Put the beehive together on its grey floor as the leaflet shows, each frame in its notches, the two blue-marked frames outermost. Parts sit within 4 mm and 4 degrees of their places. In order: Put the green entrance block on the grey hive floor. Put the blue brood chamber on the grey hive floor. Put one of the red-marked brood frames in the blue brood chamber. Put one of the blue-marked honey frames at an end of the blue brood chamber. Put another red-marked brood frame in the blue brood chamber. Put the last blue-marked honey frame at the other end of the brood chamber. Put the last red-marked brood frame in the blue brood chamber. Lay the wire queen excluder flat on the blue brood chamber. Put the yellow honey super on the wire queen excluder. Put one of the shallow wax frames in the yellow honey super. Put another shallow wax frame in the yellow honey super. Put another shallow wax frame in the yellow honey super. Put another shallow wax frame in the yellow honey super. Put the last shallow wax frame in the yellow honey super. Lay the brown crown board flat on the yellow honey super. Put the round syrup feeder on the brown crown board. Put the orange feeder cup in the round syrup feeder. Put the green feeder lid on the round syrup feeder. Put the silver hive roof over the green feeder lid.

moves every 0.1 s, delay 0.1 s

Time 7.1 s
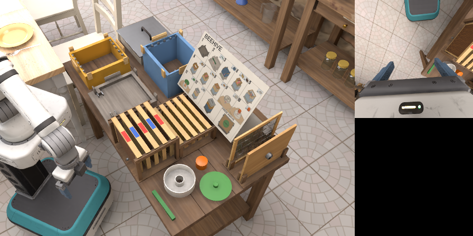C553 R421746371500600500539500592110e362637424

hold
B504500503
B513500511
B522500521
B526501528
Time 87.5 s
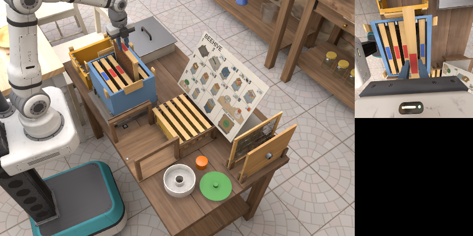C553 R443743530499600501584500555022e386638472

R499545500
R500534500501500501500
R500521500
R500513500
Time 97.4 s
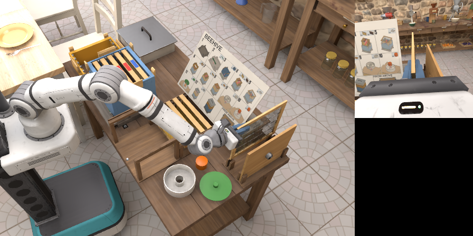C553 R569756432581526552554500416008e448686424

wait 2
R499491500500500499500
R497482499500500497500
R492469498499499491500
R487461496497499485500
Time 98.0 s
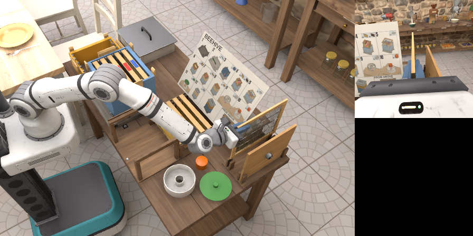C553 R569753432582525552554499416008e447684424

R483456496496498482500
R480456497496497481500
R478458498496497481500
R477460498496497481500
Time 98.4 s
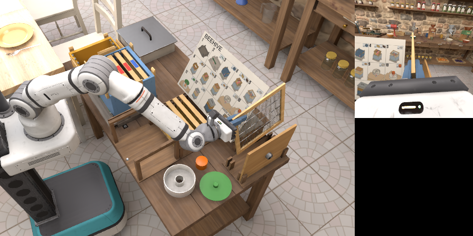C553 R562736431584509553554482418008e441675423

R475461501496496481500
R472464502496496481500
R469468504496495482500
R465471507495494482500
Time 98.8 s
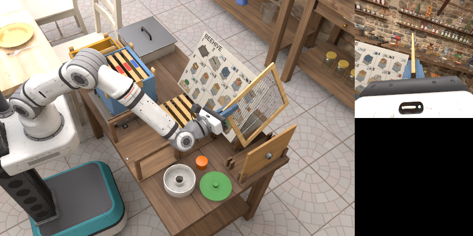C553 R552720431582490557550462422008e435668423

R462476511495493482500
R459481514495492482500
R456487517495492483500
R454493519494491483500
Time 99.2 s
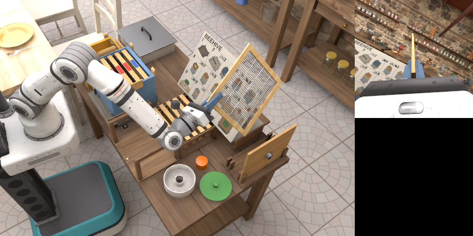C553 R537710435572476565545444430008e429662423

R451499522494490483500
R450505525493489484500
R449510527493489485500
R448513528493489485500
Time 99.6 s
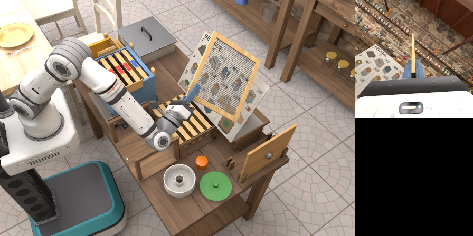C553 R517709444556468576539428442008e426659423

R449516529494489486500
R450518529494489487500
R451520529493489487500
R451521529493488488500
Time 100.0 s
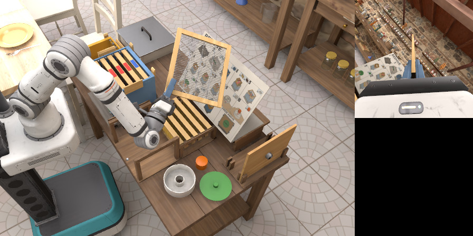C553 R496715456538467587531416455008e425657425

R451523529493488488500
R451523529493488488500
R452524529492489489500
R452524528492489490500
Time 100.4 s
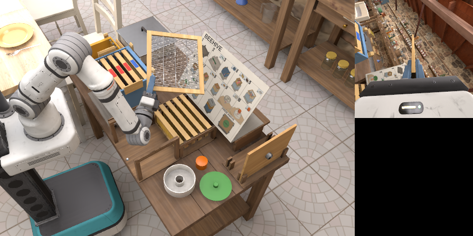C553 R477724468518472594522408469008e426657427

R451525528492488490500
R451526528492487490500
R452526528491487490500
R452526527491487490500
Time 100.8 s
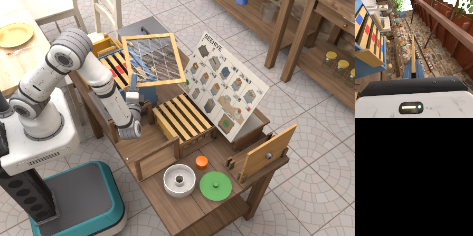C553 R457734480499483598513402483008e426656431

R451525527491487491500
R452525526491487491500
R456523523491488492500
R463519519492490494500
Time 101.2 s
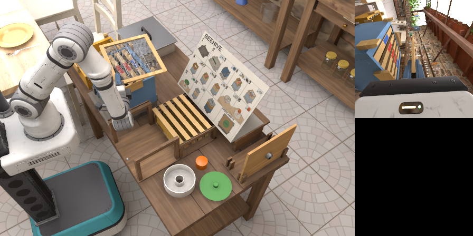C553 R438744491480498598502400498008e426655438

R476512511495494496500
R489506505498497498500
R496502501
hold
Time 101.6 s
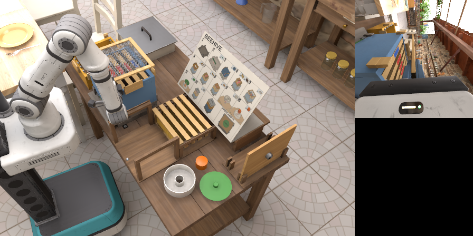C553 R427750497471508595495400507008e425654443

hold
hold
hold
R500505501501498500500
R500511501502497500500
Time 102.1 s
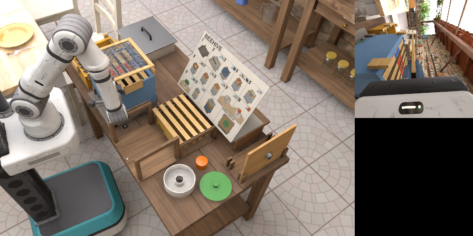C553 R427750497470508595496400507008e425654443

R500516501502497500500
R499517500501497499500
R499516500
R499515500
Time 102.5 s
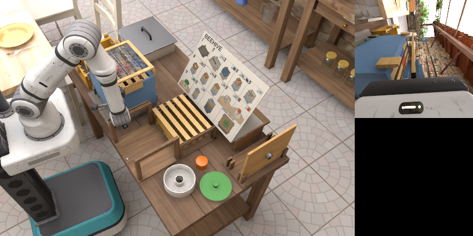C553 R427756497466507594495400506008e432659444

R500513500
R500511500
R500506501
R500502501501500500500
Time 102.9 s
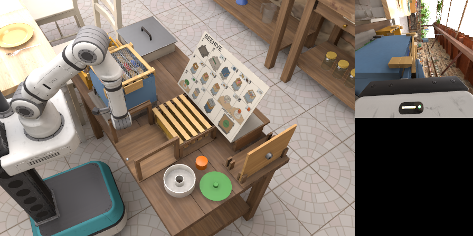C553 R426762497466508594495400506008e437664443

R500500501
hold
R500499501499500500510
R500500501499500500505
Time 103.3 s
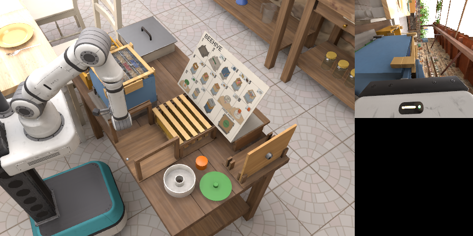C553 R426762497466507594495400505008e437665443

hold
hold
R500500500
R504500495
R508500488
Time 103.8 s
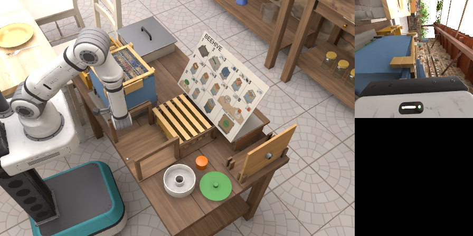C553 R427762497466507594495400506012e437665443

R512500481
R514500477
R516501476
R516500477
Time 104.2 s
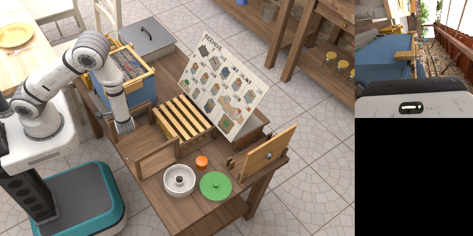C553 R431762491466507594495400506013e437665438

R515495479499499500500
R513488483497498499500
R507477498491497498500
R499468516486496496523
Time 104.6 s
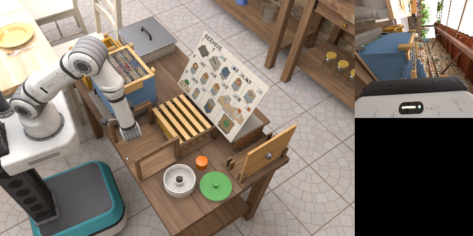C553 R437760482464509593495400508013e435664433

R490468533483495495500
R485475542483495494500
R483482547484496494500
R481487550485497494500
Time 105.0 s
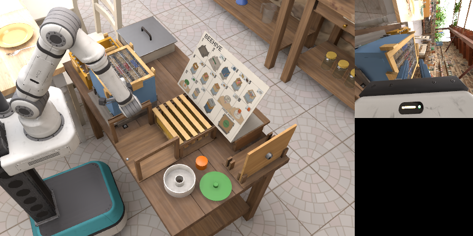C553 R434748493460532586488405529032e415647446

R479491551486497494500
R479495551486497493500
R479498550487498493500
R479500550487498493500
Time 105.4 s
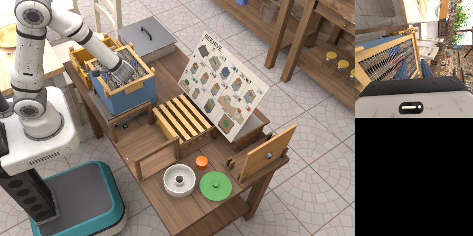C553 R426744514459553575478415548036e396638457

R478503551487498493500
R478506551487498493500
R478508550488498493500
R478511549488498493500
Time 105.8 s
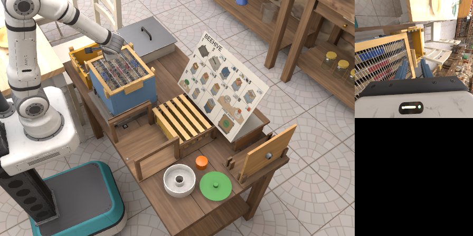C553 R418745535463570561468429562036e386636464

R477514549488498493500
R477517549488498493500
R477520548488498493500
R477522546488498493500
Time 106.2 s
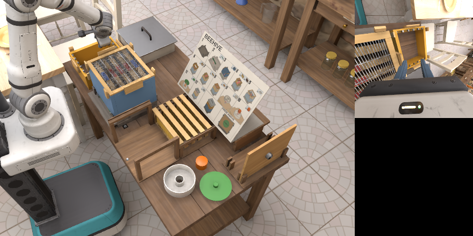C553 R408751556469583547460444573036e384638475

R477524545488499492500
R477525545489499492500
R477526544490498492500
R477527543490498493500
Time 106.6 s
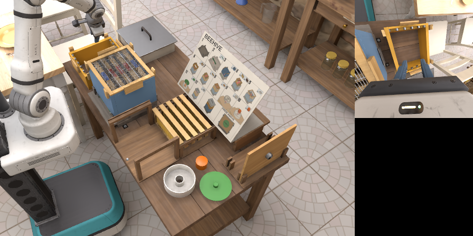C553 R399760575478593531453462580036e383644492

R477528542489499492500
R477529541489499492500
R476530540490499491500
R477529539491499491500
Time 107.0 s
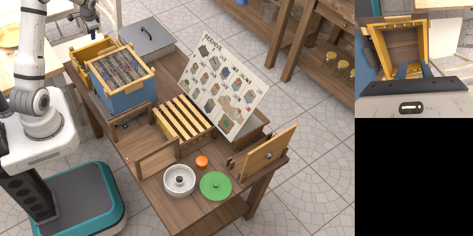C553 R390772592487598515448481583036e379656512

R479526535492499492500
R483523529493499494500
R489515518496499496500
R494507509
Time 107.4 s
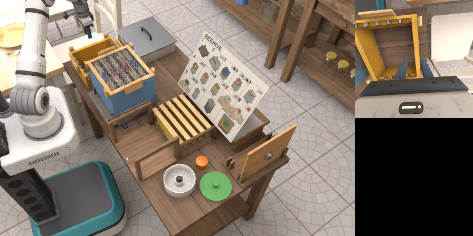C553 R381783607498600501445498584036e373672529

R498501503500500499500
hold
hold
hold
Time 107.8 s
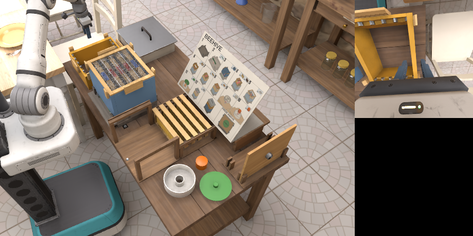C553 R380785609500600500445500583036e372675531

hold
hold
R500507500
R500517499
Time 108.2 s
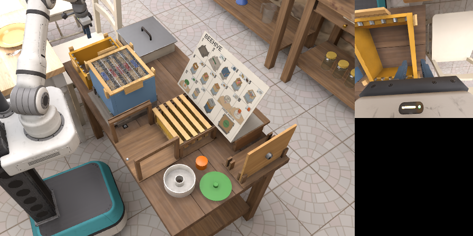C553 R380785609500600500445500584036e372675531

R500531499
R500539499
R500539499
R500533499
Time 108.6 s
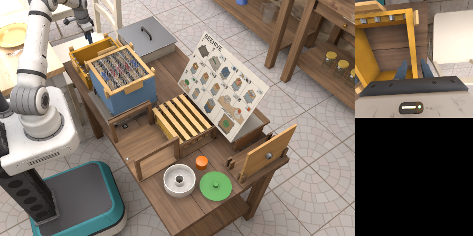C553 R380796609500600500445500584036e372681535

R500529499
R500528500
R500524500
R500518500
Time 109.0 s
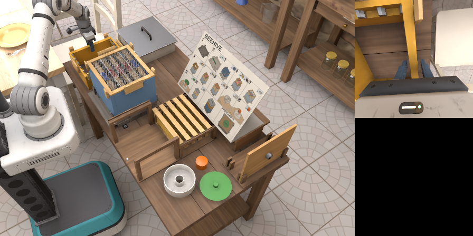C553 R380809609500600500445500584036e373689539

R500510500
hold
hold
R500499500500500500473
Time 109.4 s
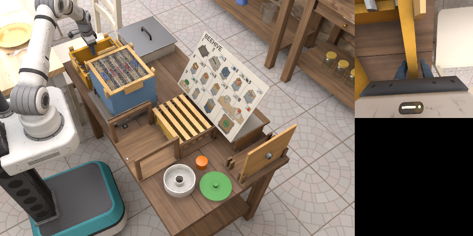C553 R380814609500600500445500584036e373692541

hold
R500500500
hold
hold
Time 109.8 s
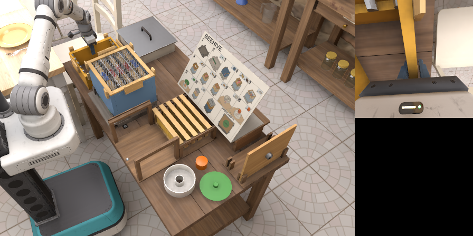C553 R380814609500600500445500584020e373692540

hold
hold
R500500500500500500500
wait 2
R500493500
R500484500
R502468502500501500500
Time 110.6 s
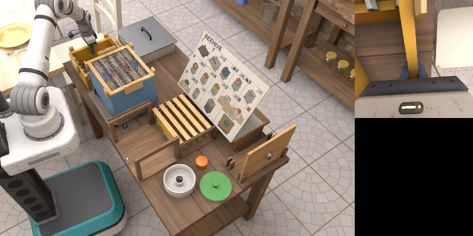C553 R380814609500600500445500583018e373692540

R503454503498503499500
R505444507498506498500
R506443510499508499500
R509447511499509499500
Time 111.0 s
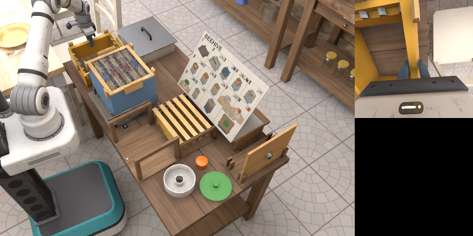C553 R381798611500600501449499586027e373683536

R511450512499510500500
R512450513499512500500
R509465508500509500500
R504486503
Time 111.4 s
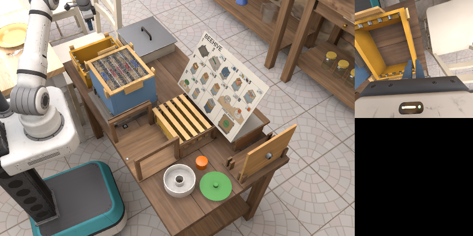C553 R385776616500600500462500592008e374677532

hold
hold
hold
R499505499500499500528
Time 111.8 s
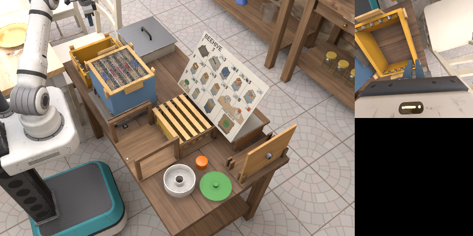C553 R386772616500600500465500594008e375676531

R497513498500498500500
R494526495500495500500
R492536493500492500500
R490545491500491500500
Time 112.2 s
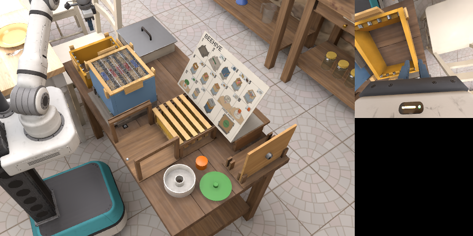C553 R385780615500600500460500592027e374677532

R490547491500490500500
R492542492500491500500
R494534493500494500500
R497528496500497500500
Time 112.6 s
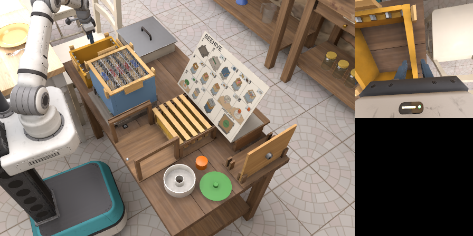C553 R381798612500600500449500586036e373683536

R498526499
R500526500
R500525500
R500520500
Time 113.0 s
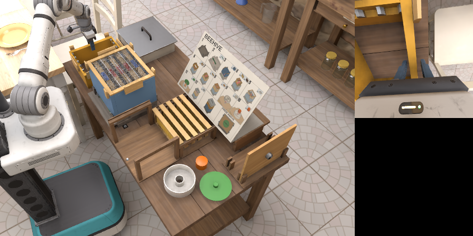C553 R380809611500600500447500585036e373689539

R500515500
R500508500
R500503500
hold
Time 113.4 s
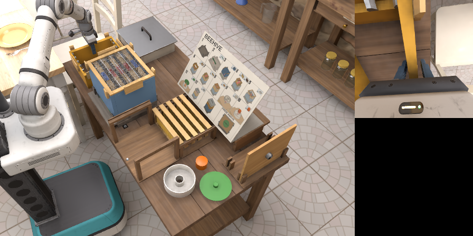C553 R380814611500600500447500585036e373694541

R500500500500500500473
hold
hold
hold
hold
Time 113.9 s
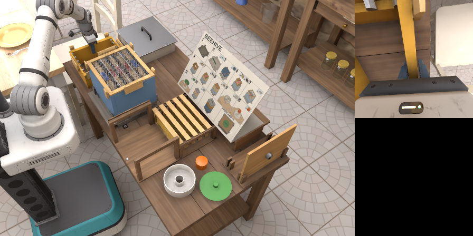C553 R380814611500600500447500585020e373694541

hold
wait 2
R499494500
R499488500
R500478500
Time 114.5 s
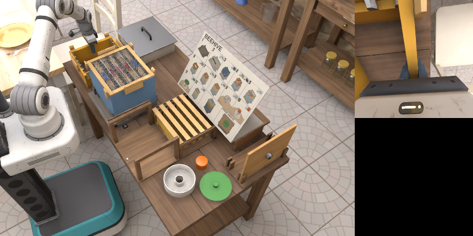C553 R380814611500600500447500585018e373693541

R501472499
R501475499
R500484499
hold
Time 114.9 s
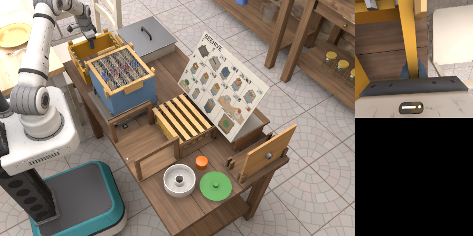C553 R380806611499600502448498585018e373687538

R500496499497500498500
hold
R500497499497500498500
hold
